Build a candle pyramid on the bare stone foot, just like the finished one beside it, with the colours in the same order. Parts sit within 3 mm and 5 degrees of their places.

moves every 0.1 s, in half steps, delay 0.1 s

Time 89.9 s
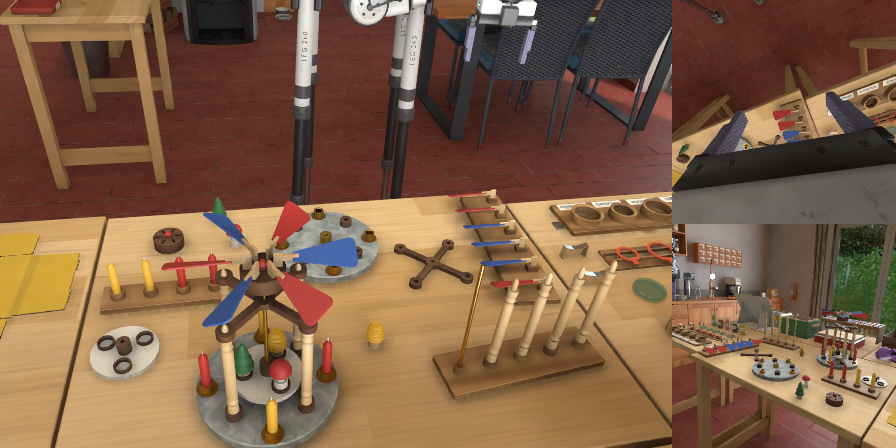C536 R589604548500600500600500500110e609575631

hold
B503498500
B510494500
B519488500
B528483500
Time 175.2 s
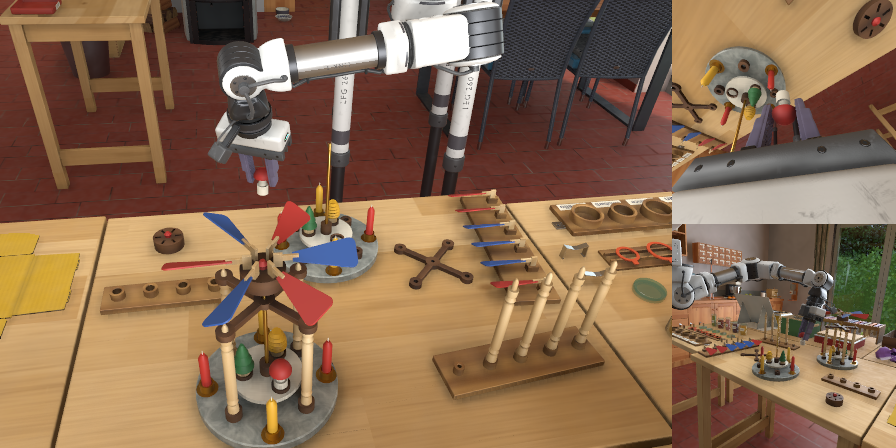C536 R475631458505596528402500518030e559565468

R588512471503456501500e600526513
R583522481504460500500
R575532495504466500500
R564544512503468501500
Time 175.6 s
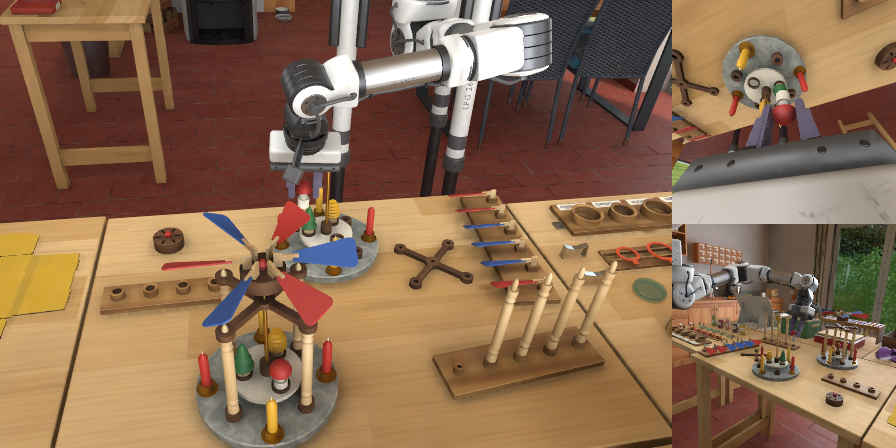C536 R493636454496595531401500488030e579569472

R555552524503470501500
R547562530504474500500
R541566528504478500500
R526556519503484501500
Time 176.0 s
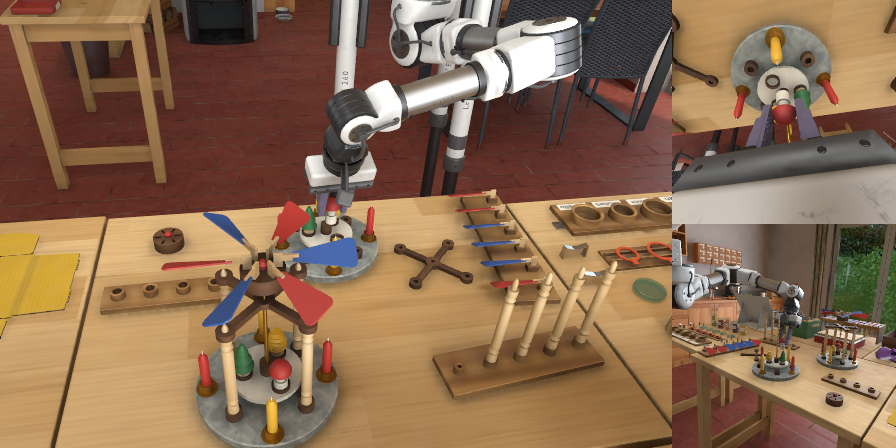C536 R504649460489594532405500468030e592573477

R513540509503492501500
R504522502
hold
hold
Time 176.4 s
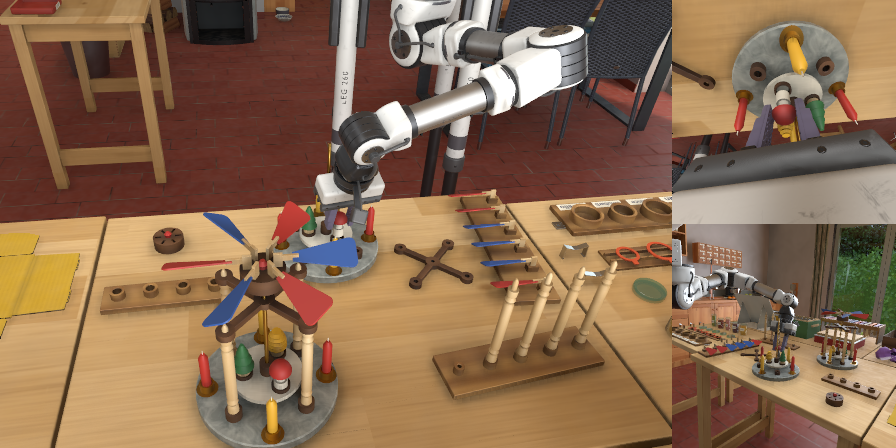C536 R506654461488594532407500464030e593575477

hold
R500500500499500498500
R497504499
R497506499499500498500
R500508500
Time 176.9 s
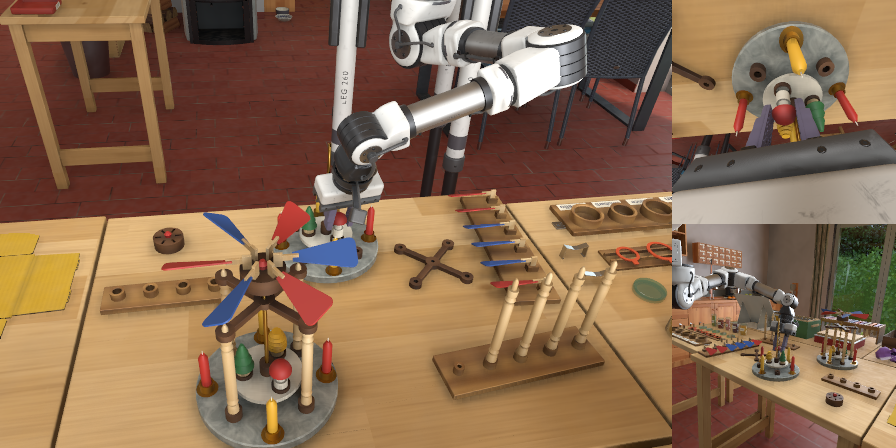C536 R505655461489594532407501464030e593575477

R500508500
R500508500
R500508500
R500508500
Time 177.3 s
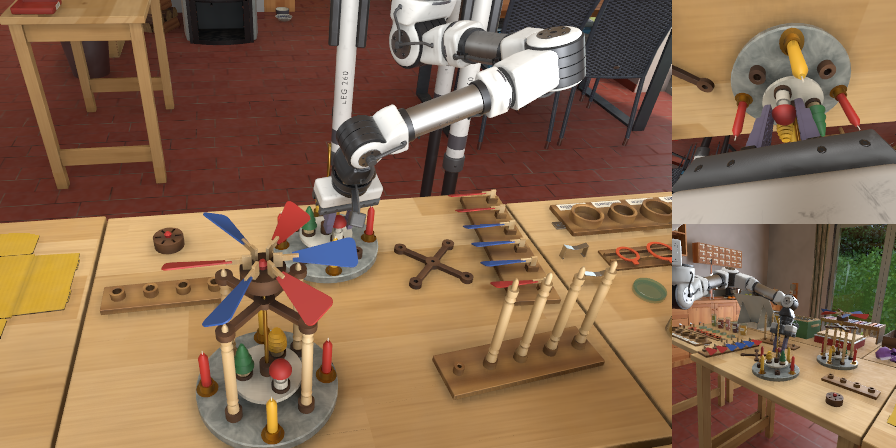C536 R505657461489594532407501464030e592576477

R500506500
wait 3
R500500500500500500510
hold
hold
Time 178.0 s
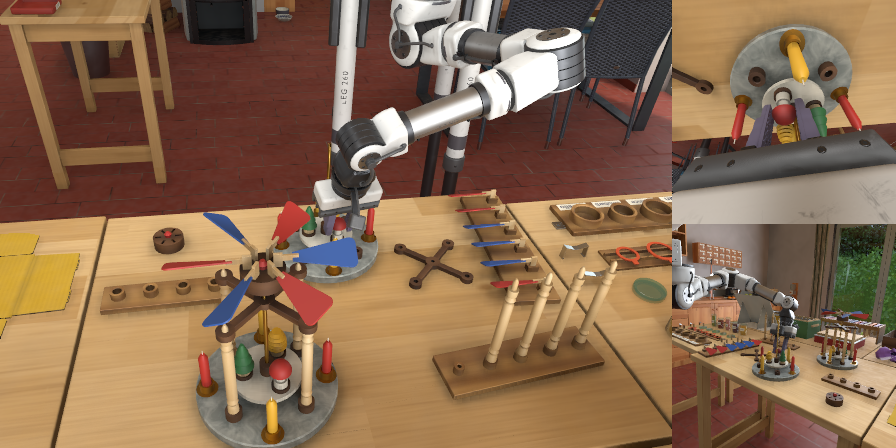C536 R505658461489594532407501464030e592576476

hold
hold
hold
R502492499
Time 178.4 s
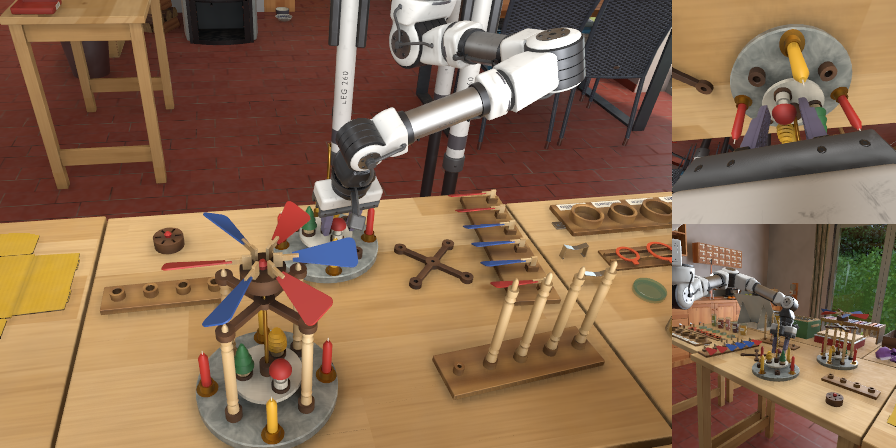C536 R505658461489594532407501464040e592576476

R502478496
R501468494
R501462494
R509460487499500498490
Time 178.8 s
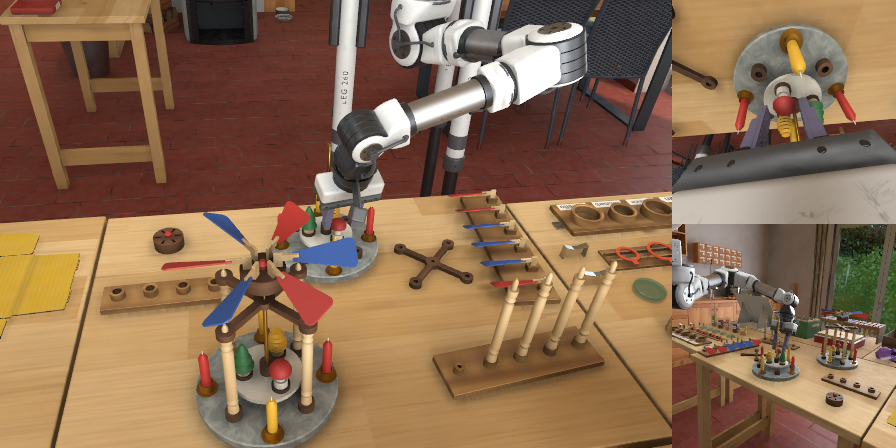C536 R506651460489594532407501464040e593573477

R522458472497500499500
R541458453494500499500
R559460437493500497500
R569462426491500496500
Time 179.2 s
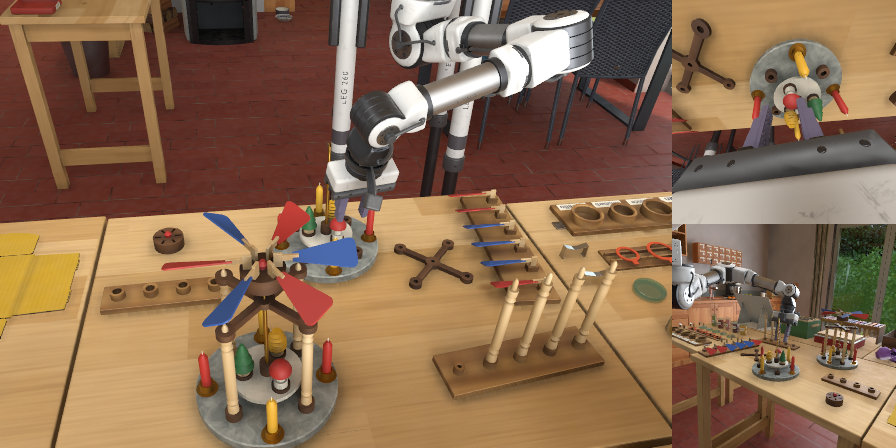C536 R514642451490595528407501464030e596569481

R573464421488500496500
R575468420487500494500
R575470420487500494500
R575470420487500494500
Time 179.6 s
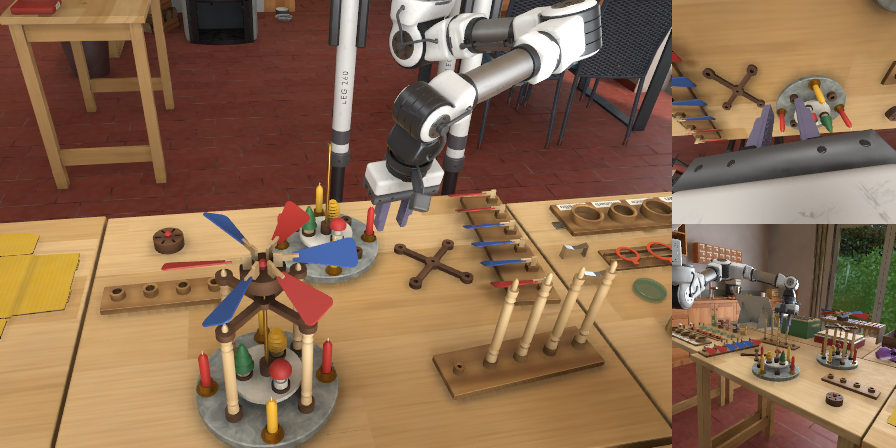C536 R530635433494598519407501464030e599566484

R576470419487500494500
R576472419485500495500
R574472418485500495500
R574470418487500494500
